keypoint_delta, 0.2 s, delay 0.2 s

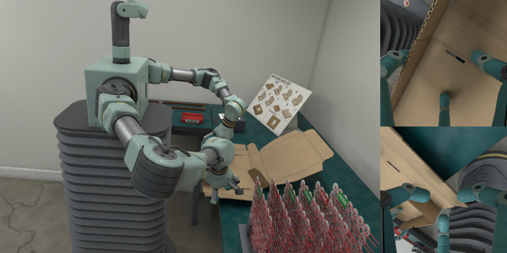R 143 602 811, 14 90 42, -97 22 -14, 43, tips 0 -30 133, 26 15 133, -26 15 133. L 161 632 1158, -27 96 9, 54 7 84, 94, tips 0 53 146, 49 -29 146, -49 -26 146. Base. Camera 661, 3 41 91, 100 -7 0

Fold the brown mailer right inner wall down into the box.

R502532508505495507497500505t500500500i500500500m500500500 L502509498490496493502499520t500500500i483521497m497488501 B500500500
